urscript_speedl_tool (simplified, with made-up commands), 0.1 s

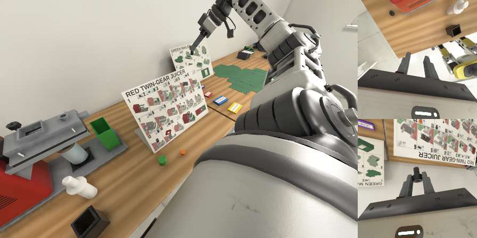R 67 152 615, -56 81 17, -29 0 -96, 24. L -454 156 -91, 0 100 0, 99 0 17, 34. Base. Head -50 45. Camera 512, 0 71 71, 100 0 0

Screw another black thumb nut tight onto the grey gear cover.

right: speedl(in_tool([-0.002, 0.003, 0.003, 0.00, 0.00, 0.00]), a=5)
right: rq_move(221)
left: speedl(in_tool([0.000, 0.000, 0.000, 0.00, 0.00, 0.00]), a=5)
left: rq_move(176)
set_base([0.037, 0.003, -0.28])
set_head([0.00, 0.00])
